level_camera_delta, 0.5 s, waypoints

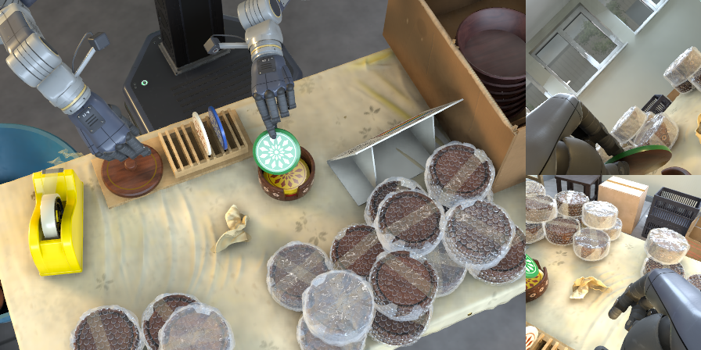R -244 1227 794, 39 89 23, 50 0 -87, 19, tips 15 23 125, 15 71 126, 6 43 75, -10 41 66, -21 39 59. L -4 1273 842, 20 72 -66, 3 67 74, 0, tips 15 -34 125, 17 -51 125, 7 -45 63, -10 -43 56, -22 -42 51. Camera 1408, -2 86 51, 100 2 0

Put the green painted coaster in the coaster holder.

R500500500500500500501t500500500i500500500m500500500r500500499l500500500 L525508495493486509500t502485495i502508496m500500500r500500500l500500500
